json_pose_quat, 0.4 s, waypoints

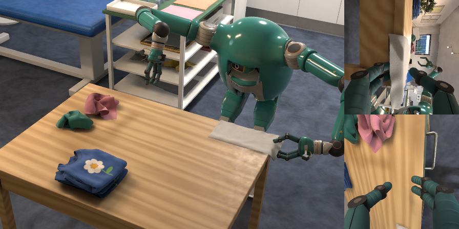R 547 -309 902, 42 0 -91, -91 1 -42, 39, tips 0 -28 146, 12 27 147, -12 27 147. L 585 309 782, 21 -96 -17, 0 -17 98, 31, tips 0 24 145, 12 -24 146, -12 -25 146. Base. Camera 2225 616 1978, -75 -36 -55, -45 89 2
{"right": {"position": [0.547, -0.309, 0.902], "rotation": [0.153, -0.688, 0.694, -0.150], "gripper": 0.039, "thumb": [0.000, -0.028, 0.146], "index": [0.012, 0.027, 0.147], "middle": [-0.012, 0.027, 0.147]}, "left": {"position": [0.585, 0.309, 0.782], "rotation": [0.639, 0.762, 0.068, 0.082], "gripper": 0.031, "thumb": [0.000, 0.024, 0.145], "index": [0.012, -0.024, 0.146], "middle": [-0.012, -0.025, 0.146]}, "base": [0.000, 0.000, 0.000]}

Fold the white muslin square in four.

{"right": {"gripper": 0.038}, "left": {"position": [0.585, 0.316, 0.788], "rotation": [0.640, 0.762, 0.068, 0.078], "gripper": 0.016, "thumb": [0.000, 0.016, 0.143], "index": [0.012, -0.015, 0.144], "middle": [-0.012, -0.015, 0.145]}}
